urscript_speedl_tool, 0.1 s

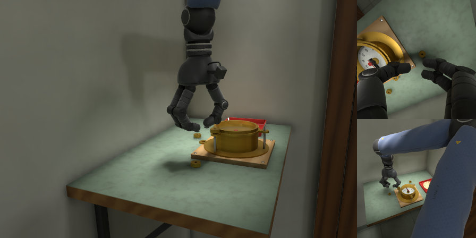R 49 182 648, 0 100 0, -86 0 -51, 23, tips 0 -24 158, 15 22 160, -15 22 160. Base. Camera 279, -1 23 97, 100 3 0

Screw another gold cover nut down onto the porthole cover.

speedl(in_tool([0.000, 0.049, 0.046, 0.01, 0.00, -1.91]), a=5)
rq_move(216)
set_thumb([0.000, 0.000, 0.000])
set_index([0.000, 0.000, 0.000])
set_middle([0.000, 0.000, 0.000])
set_base([0.000, 0.000, 0.00])
